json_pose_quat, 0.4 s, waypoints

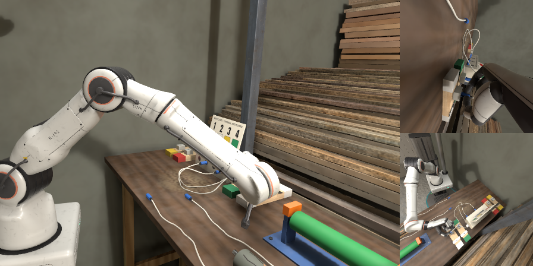R 765 -55 64, 83 38 -41, -38 92 10, 0, tips 22 51 154, 26 81 157, 9 64 89, -15 61 79, -31 60 72. Base. Camera 266 -808 443, 33 91 -24, 94 -33 5
{"arm": {"position": [0.765, -0.055, 0.064], "rotation": [0.523, -0.138, 0.829, 0.145], "gripper": 0.000, "thumb": [0.022, 0.051, 0.154], "index": [0.026, 0.081, 0.157], "middle": [0.009, 0.064, 0.089], "ring": [-0.015, 0.061, 0.079], "little": [-0.031, 0.060, 0.072]}, "base": [0.000, 0.000, 0.000]}

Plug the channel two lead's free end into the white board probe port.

{"arm": {"position": [0.765, -0.055, 0.065], "rotation": [0.523, -0.139, 0.829, 0.145], "gripper": 0.008, "thumb": [0.024, 0.046, 0.155], "index": [0.025, 0.088, 0.156], "middle": [0.009, 0.061, 0.100], "ring": [-0.014, 0.058, 0.088], "little": [-0.031, 0.057, 0.079]}}
